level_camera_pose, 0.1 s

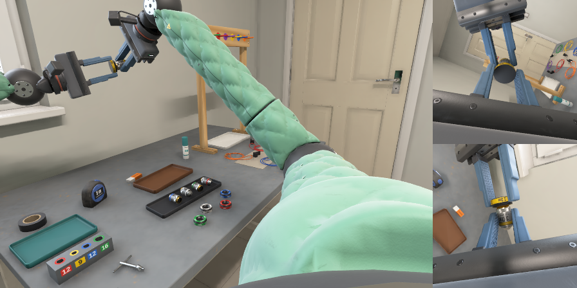R -263 3 776, -69 58 44, -44 -81 39, 23. L -295 13 761, 82 -18 54, 22 98 -1, 34. Camera 408, -1 31 95, 100 3 0
R434501444431558544456419539023 L426503440582482554522598499034

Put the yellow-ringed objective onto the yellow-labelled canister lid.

R434501444431558544456419539017 L427503440582482554494592538000
